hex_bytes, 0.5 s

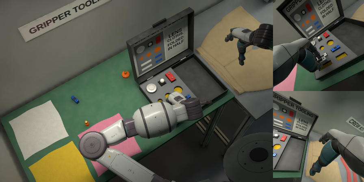R 416 1162 867, 0 100 0, -27 0 96, 119, tips 21 -14 152, 30 130 154, 6 130 155. L 147 1393 677, 0 100 0, 53 0 -85, 13, tips 22 -40 153, 30 -74 155, 6 -74 154. Base. Camera 1490, -4 87 49, 100 4 0

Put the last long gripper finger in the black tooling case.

80080080080080080000080080080080080080080080080084C84789E80980B7C1FF7800800800800800800800800800800800800
